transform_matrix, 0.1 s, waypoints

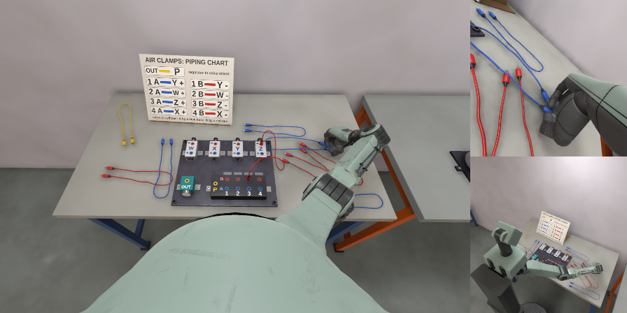R 670 -429 2, 0 1 -100, 99 16 0, 3, tips 22 39 128, 25 68 130, 8 54 76, -13 52 68. Base. Head 0 56. Camera 101 0 782, 56 0 -83, 0 -100 0
matrix: -0.161 0.987 0.003 0.670 0.987 0.161 0.006 -0.429 0.006 0.004 -1.000 0.002; gripper: 0.003; thumb: 0.022 0.039 0.128; index: 0.025 0.068 0.130; middle: 0.008 0.054 0.076; ring: -0.013 0.052 0.068
base: 0.000 0.000 0.000
head: 0.001 0.977

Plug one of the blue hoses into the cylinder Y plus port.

matrix: -0.161 0.987 0.005 0.670 0.987 0.161 0.001 -0.429 0.000 0.005 -1.000 0.002; gripper: 0.017; thumb: 0.022 0.032 0.128; index: 0.022 0.083 0.130; middle: 0.008 0.054 0.083; ring: -0.013 0.049 0.075
head: -0.002 0.977
